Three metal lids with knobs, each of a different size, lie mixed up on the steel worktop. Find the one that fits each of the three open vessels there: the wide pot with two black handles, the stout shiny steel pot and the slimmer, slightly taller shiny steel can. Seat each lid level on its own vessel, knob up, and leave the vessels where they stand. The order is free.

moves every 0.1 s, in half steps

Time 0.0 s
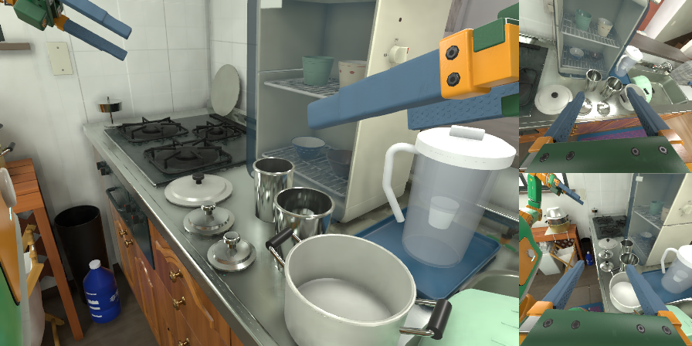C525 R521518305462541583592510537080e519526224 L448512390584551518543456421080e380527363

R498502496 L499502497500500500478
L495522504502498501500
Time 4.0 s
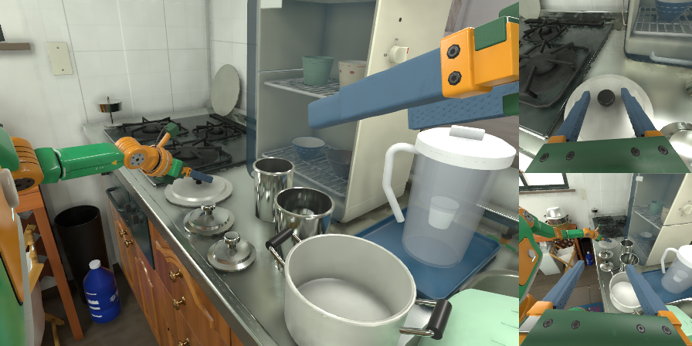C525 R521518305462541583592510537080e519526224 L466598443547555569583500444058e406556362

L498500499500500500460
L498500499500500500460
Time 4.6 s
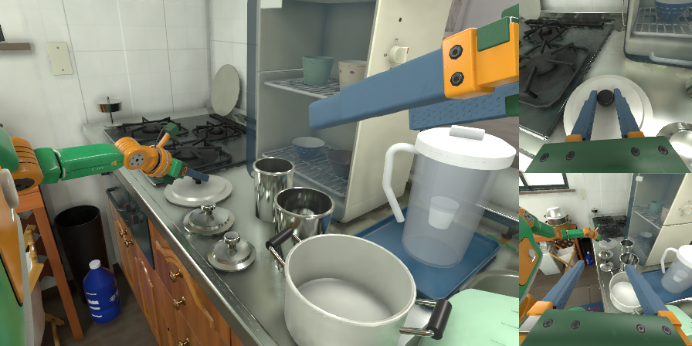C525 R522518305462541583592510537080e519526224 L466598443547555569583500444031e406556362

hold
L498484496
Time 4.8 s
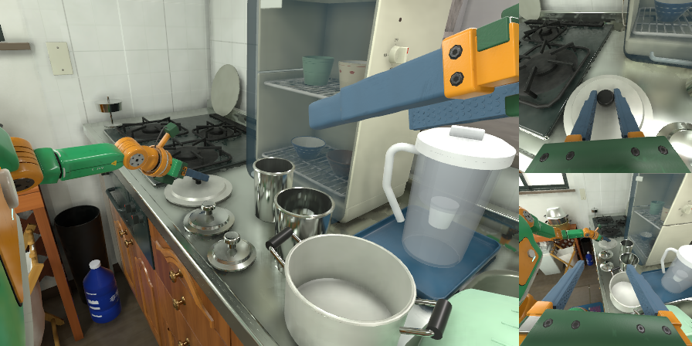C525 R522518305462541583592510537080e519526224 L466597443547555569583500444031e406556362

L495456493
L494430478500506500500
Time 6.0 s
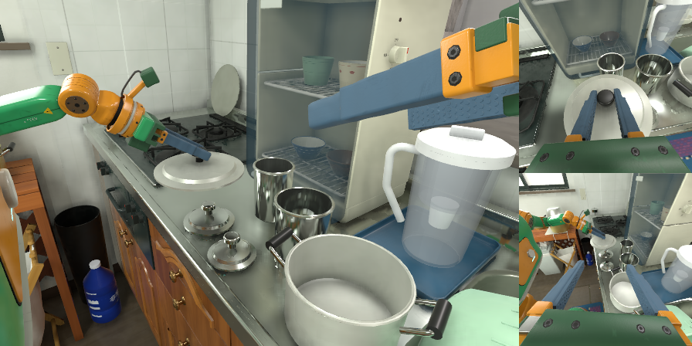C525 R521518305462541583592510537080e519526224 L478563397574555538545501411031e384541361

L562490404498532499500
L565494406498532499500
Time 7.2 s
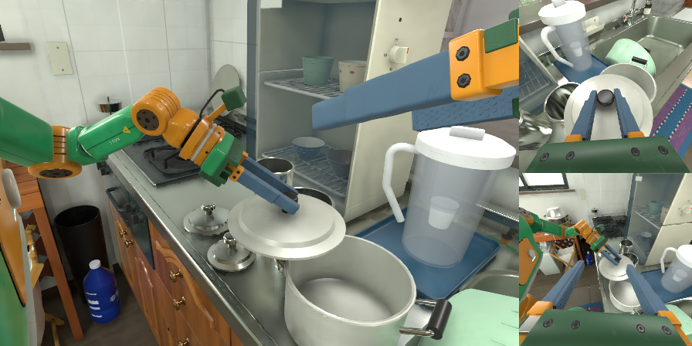C525 R522518305462541583592510537080e518526224 L517565353583556493492500400031e421552367

hold
hold
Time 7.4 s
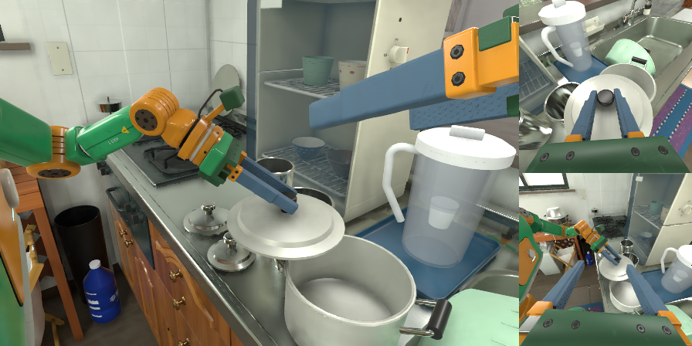C525 R522518305462541583592510537080e519526224 L517564353583555493492500400031e421552367

L497500501
L505500496
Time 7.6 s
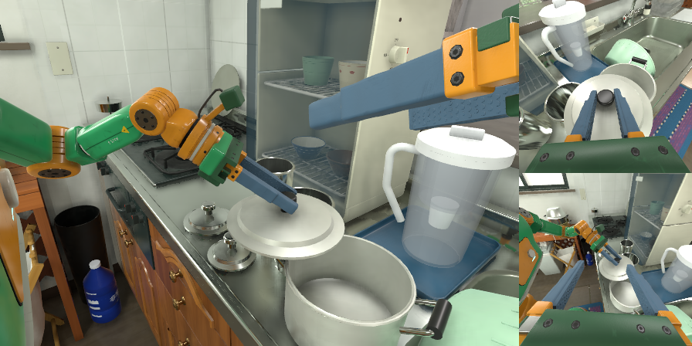C525 R522518305462541583592510537080e519526224 L517564353583555493492500400031e421552367

L529504478501500505500
L553506456501500510500
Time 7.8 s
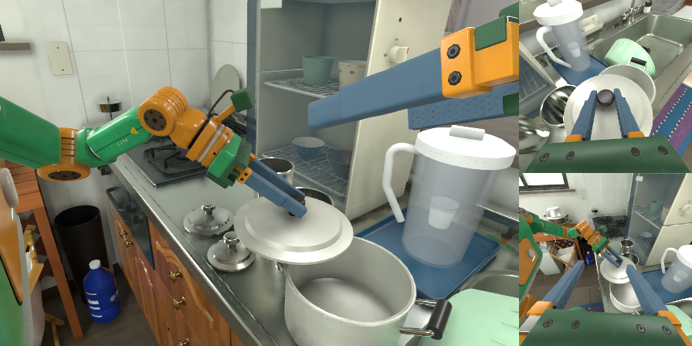C525 R521518305462541583592510537080e519526224 L522565350581558494492500400031e425553366

L567510444501500510500
L569514440499500509500
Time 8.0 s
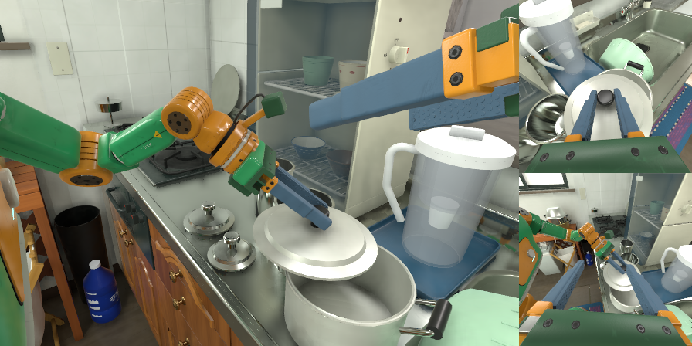C525 R522519305462541583592510537080e519526224 L530566343579562494492500400031e436553363

L558518448499500509500
L538520462500500507500
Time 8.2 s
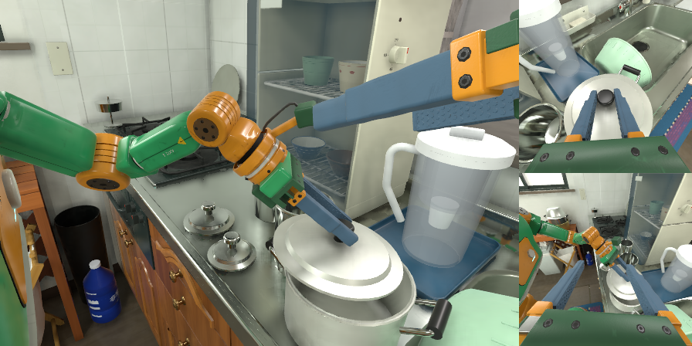C525 R522519305462541583592511537080e519526224 L536569338576565494492500400031e444552358

L520522481
L510520494
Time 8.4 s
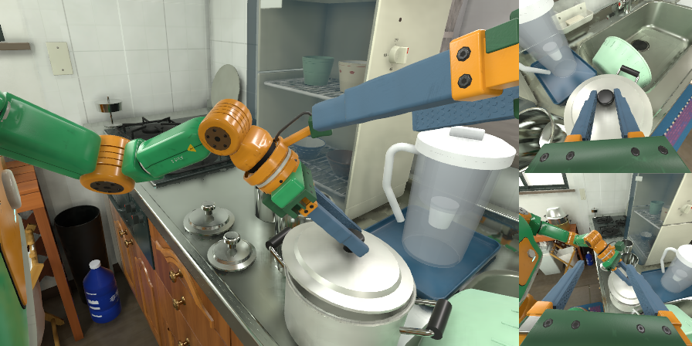C525 R522518305462541583592510537080e519526224 L538571336576565494492501400031e447552356

L509516501
L510510499499500497500
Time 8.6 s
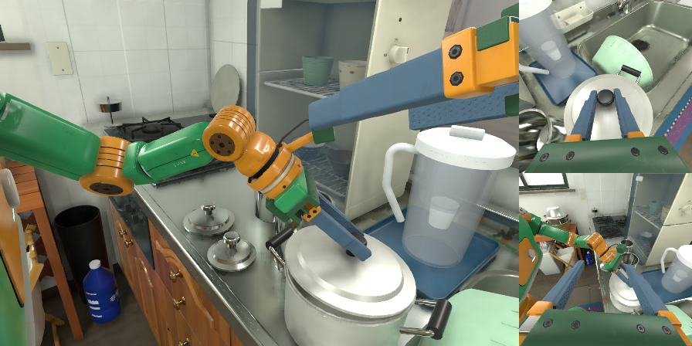C525 R522518305462541583592510537080e519526224 L540572337576565494492500400031e448552355

L505508499499500490500
L497510501498500487500
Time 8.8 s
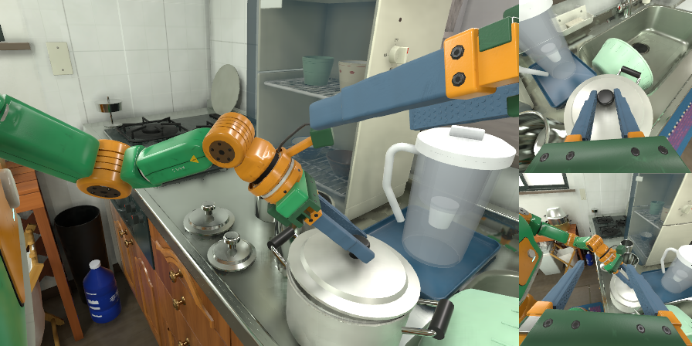C525 R522518305462541583592510537080e519526224 L540573336579561494492500400031e447553355

L495512501498500487500
L493510500500500488500
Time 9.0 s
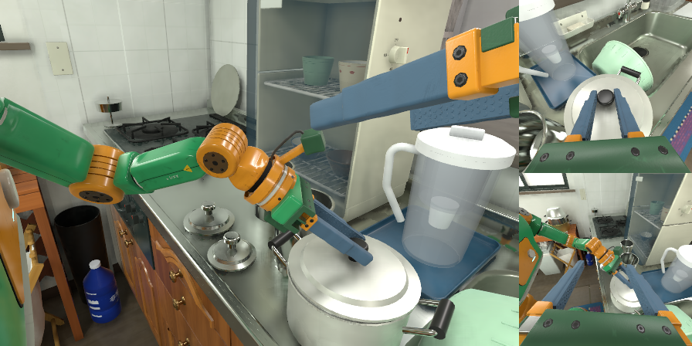C525 R522518305462541583592510537080e519526224 L540574336582557493492500400031e444555355

L492508502500500493500
L492506502499500497500
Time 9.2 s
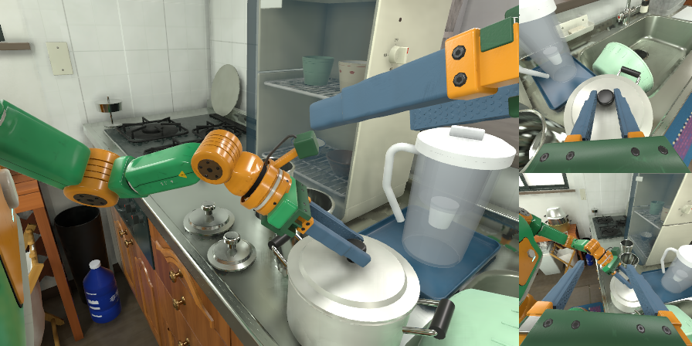C525 R522518305462541583592510537080e519526224 L539574336583555493492500400031e442557355

L493506500
hold
hold
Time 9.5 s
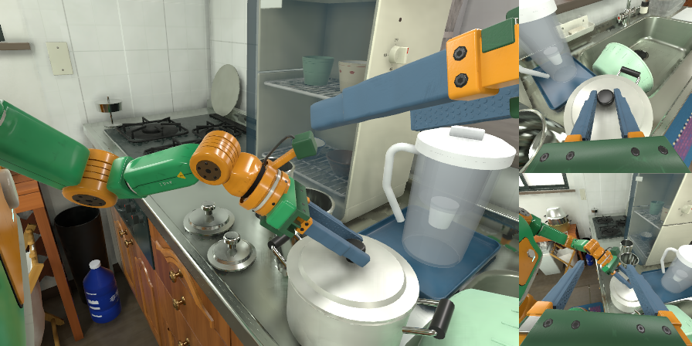C525 R522518305462541583592510537080e519526224 L539574336583555493492500400031e442557355

L495508501499500502527
hold
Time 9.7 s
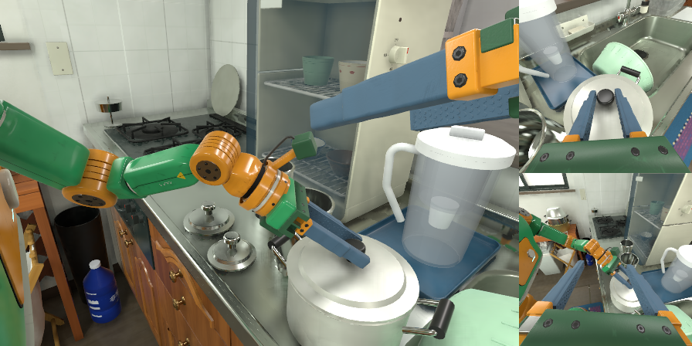C525 R522518305462541583592510537080e519526224 L539575336583555493492500400045e442557355

L497502501500500500500
hold
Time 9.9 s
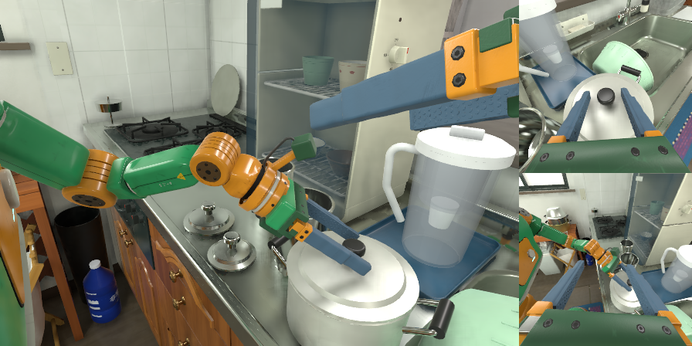C525 R522518305462541583592510537080e519526224 L539575337583555493492500400058e442557355

hold
L479494504
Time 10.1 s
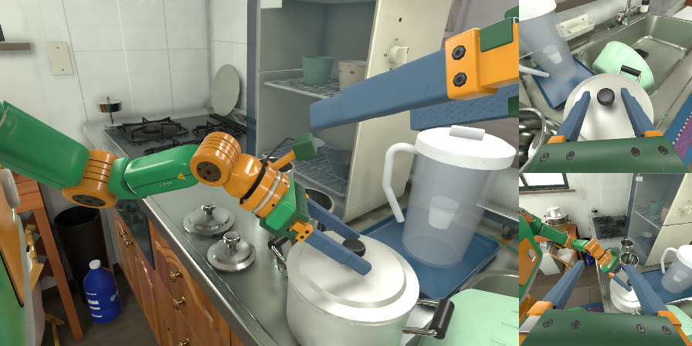C525 R522518305462541583592510537080e519526224 L539575337583555493492500400058e442557355

L452486512
L432484526500494500500
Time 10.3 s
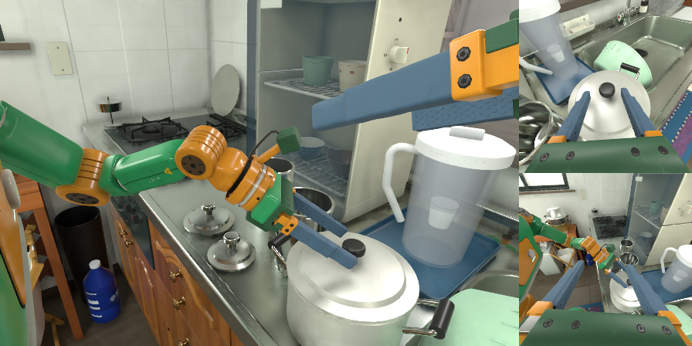C525 R522518305462541583592511537080e519526224 L533573338583555494492500400058e438558357

L420490544500486500500
L417496556500478500500
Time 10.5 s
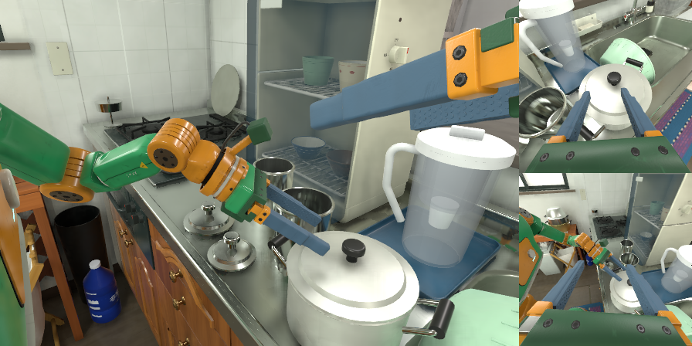C525 R522518305462541583592510537080e519526224 L524572344584555499499500400058e430558360

L419502564499474502500
L423508569500472504500
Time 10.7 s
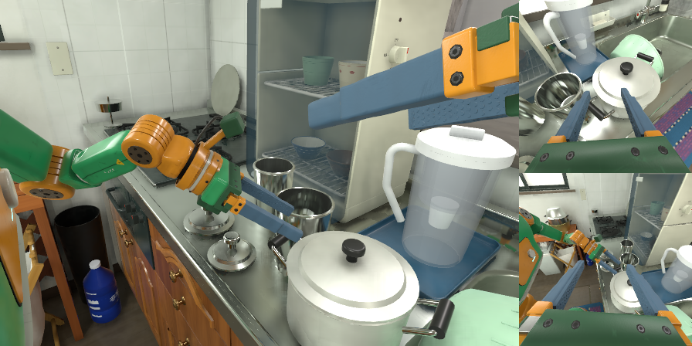C525 R521518305462541583592510537080e519526224 L515572351583555507509499400058e422558361

L424510572501470503500
L425512574501468503500
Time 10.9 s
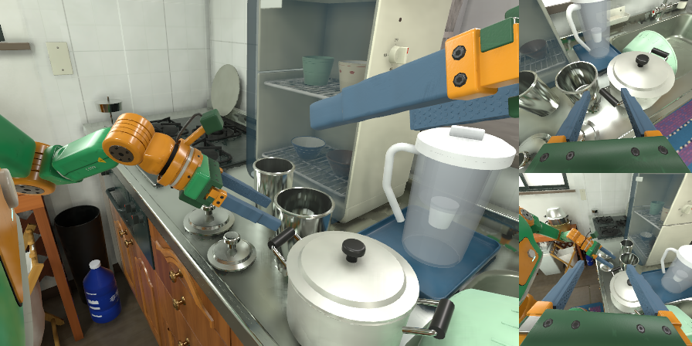C525 R522518305462541583592511537080e519526224 L507572359581556516520499402058e414557363

L427514575501470503500e436472511
L428516576501470503500e437466512
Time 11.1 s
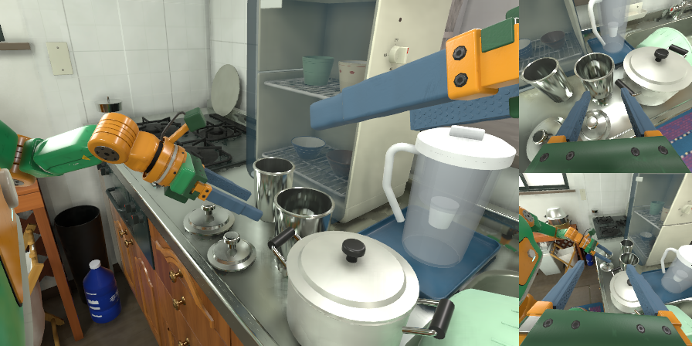C525 R522518305462541583592511537080e519526224 L500574367579557524530499405058e406554364

L429518579501468503500
L429520579499468502500e446472494
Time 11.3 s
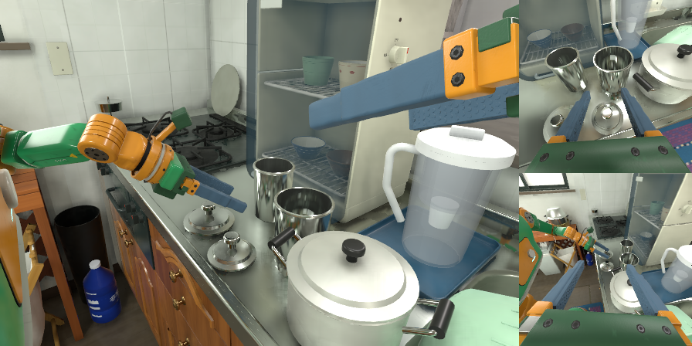C525 R522518305462541583592511537080e519526224 L492575376575557533541499409058e399550364

L429522579501470503500e450488478
L430526577501470503500e460508465
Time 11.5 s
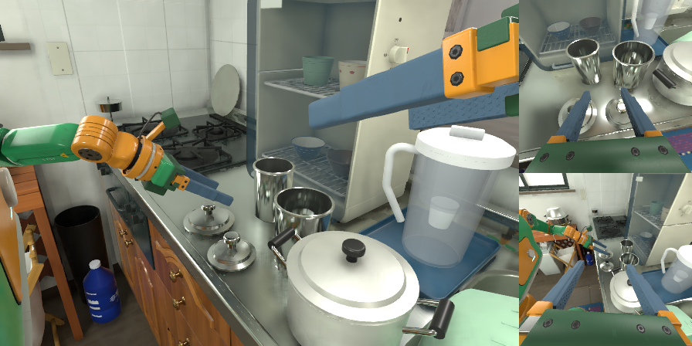C525 R522518305462541583592510537080e519526224 L485578384571558540550499413058e393548362

L430528577501468503500e469520457
L434532571501472503500e478518462
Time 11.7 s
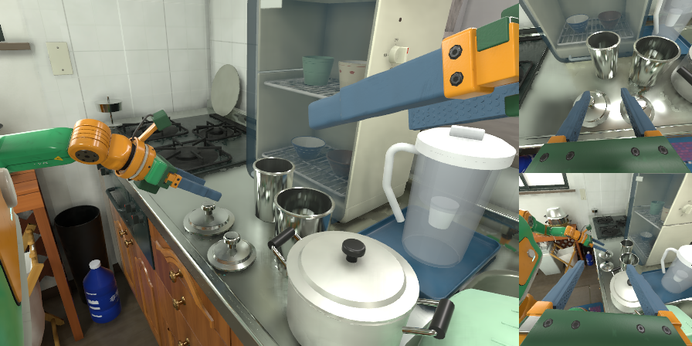C525 R522518305462541583592510537080e519526224 L478581392566558547559499419058e389550357

L446536559501478503500e484512472
L464528539502486501500
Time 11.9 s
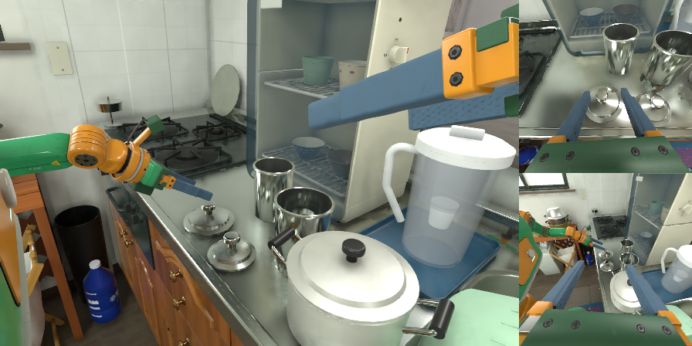C525 R521518305462541583592510537080e519526224 L473584398563559551564499423058e386551354

L483514518502492501500
hold
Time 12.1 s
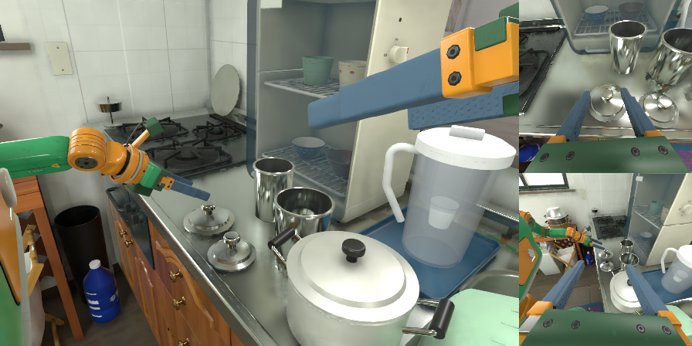C525 R521518305462541583592510537080e519526224 L472585399561559553565500424058e386552353

hold
L500504500
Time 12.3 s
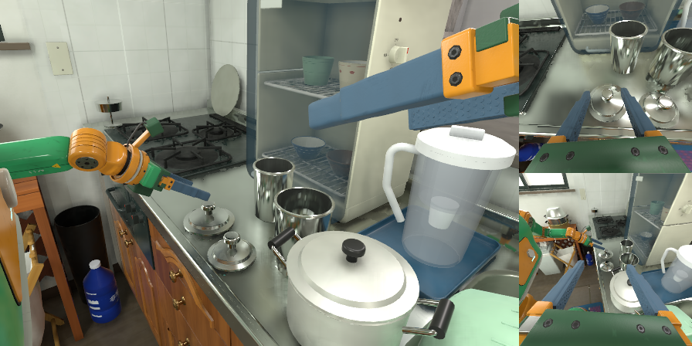C525 R522518305462541583592510537080e519526224 L472585399561559553565500424058e386552353

L508518507e516518496
L516532516e532536488
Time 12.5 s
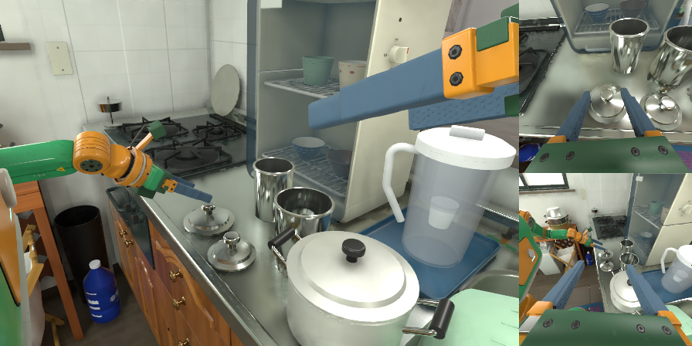C525 R521518305462541583592510537080e519526224 L473588400561559553566500425058e388554352

L523540520e540542482
L524544518e544540479
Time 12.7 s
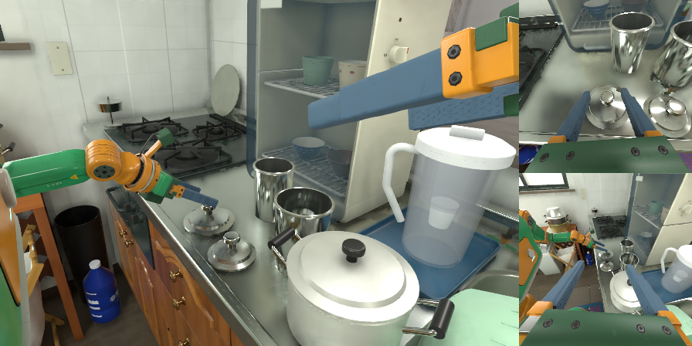C525 R522518305462541583592510537080e519526224 L476592403561559553565500424058e392558350

L516540512e533528482
L508530507e523518488
